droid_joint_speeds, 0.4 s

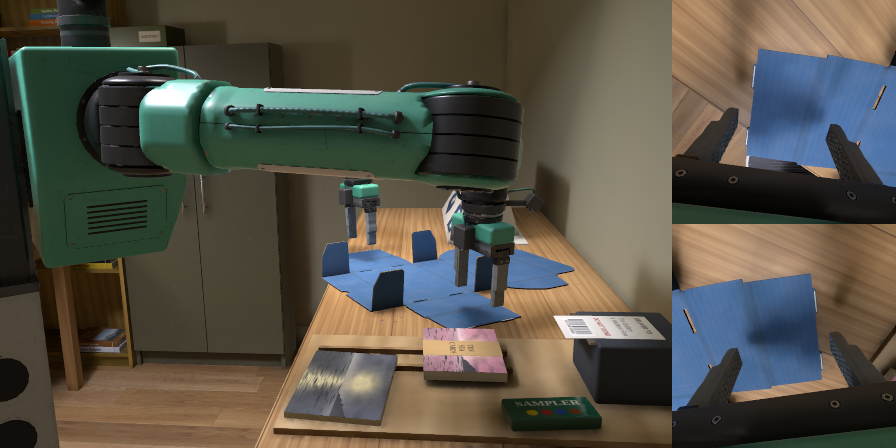R joints 87 54 -99 101 -92 76 -127, 587 -296 51, 1 6 -100, -10 -99 -6, 89. L joints 87 33 -98 90 89 -77 51, 632 145 50, 0 -6 -100, -10 -99 6, 89. Torso joints 640. Base. Camera -117 -1064 392, 48 85 -21, 87 -50 -3

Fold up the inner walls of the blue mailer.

[-0.12, -0.03, -0.03, -0.06, -0.10, -0.13, -0.04, 0.19, -0.12, -0.02, -0.03, -0.05, -0.09, 0.09, -0.01, 0.19, 0.000, 0.000, 0.000, 0.000]
